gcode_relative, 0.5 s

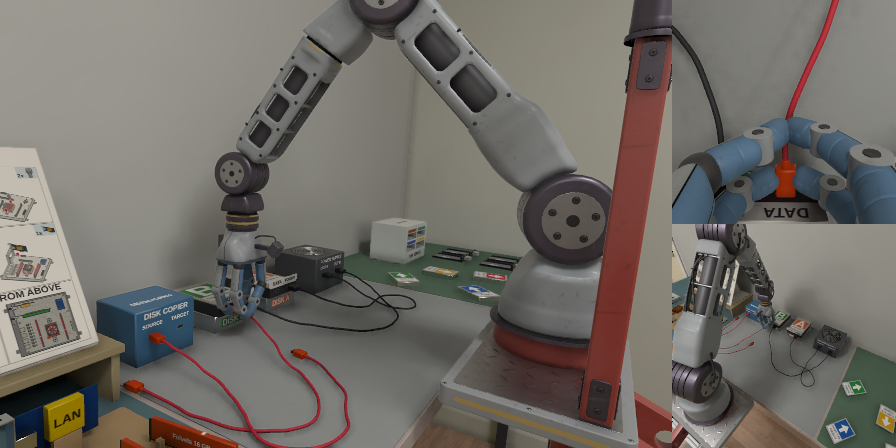R 796 124 54, -2 -1 -100, -3 100 -1, 0, tips 18 -2 146, 18 7 148, -18 13 146, -18 -11 146. Base. Camera 235 745 346, 50 -85 -15, -85 -52 6

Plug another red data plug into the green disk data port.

G91 G1 X5.9 Y0.1 Z-0.3 A0.4 B0.1 C-0.5 S0.0
